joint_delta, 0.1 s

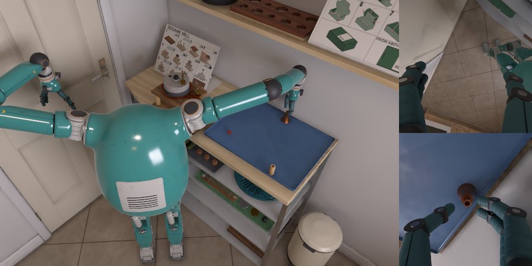R joints 112 109 -137 59 -57 72 151, 264 -755 86, 0 0 -100, 98 -20 0, 36, tips 0 -27 145, 12 27 146, -12 26 146. L joints 80 121 -50 131 -57 94 -74, 251 378 239, 0 -1 -100, -35 -94 1, 126, tips 0 75 145, 12 -74 147, -12 -74 147. Torso joints 480. Base. Camera -903 -156 1198, 68 -7 -73, -11 -99 0

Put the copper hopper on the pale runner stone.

R450477480502557448483501t500500500i500500500m500501500
